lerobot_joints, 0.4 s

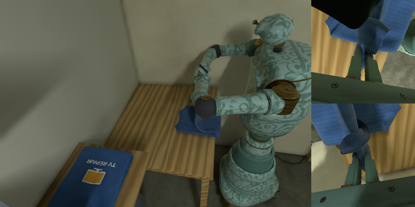R joints 75 31 -81 115 122 -138 44, 397 -139 211, 6 -21 -98, 100 -1 6, 8. L joints 99 23 -107 112 107 -82 24, 395 43 210, 7 -10 -99, -100 0 -7, 8. Torso joints 400. Base. Camera 331 951 1042, 27 -72 -64, -96 -25 -12
{"right_j1.pos": 74.9, "right_j2.pos": 30.6, "right_j3.pos": -80.5, "right_j4.pos": 114.8, "right_j5.pos": 121.6, "right_j6.pos": -137.9, "right_j7.pos": 44.0, "right_grip.pos": 8, "left_j1.pos": 98.6, "left_j2.pos": 23.3, "left_j3.pos": -106.6, "left_j4.pos": 112.5, "left_j5.pos": 107.0, "left_j6.pos": -82.0, "left_j7.pos": 23.8, "left_grip.pos": 7, "t1.pos": 399.6, "forward.pos": 0.0, "left.pos": 0.0, "turn_left.pos": 0.0}

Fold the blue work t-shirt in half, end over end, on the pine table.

{"right_j1.pos": 67.2, "right_j2.pos": 27.6, "right_j3.pos": -75.8, "right_j4.pos": 104.4, "right_j5.pos": 111.5, "right_j6.pos": -136.3, "right_j7.pos": 33.0, "right_grip.pos": 7, "left_j1.pos": 92.6, "left_j2.pos": 21.7, "left_j3.pos": -106.5, "left_j4.pos": 101.9, "left_j5.pos": 104.7, "left_j6.pos": -79.8, "left_j7.pos": 14.8, "left_grip.pos": 7, "t1.pos": 399.7, "forward.pos": -0.1, "left.pos": 0.0, "turn_left.pos": 0.0}
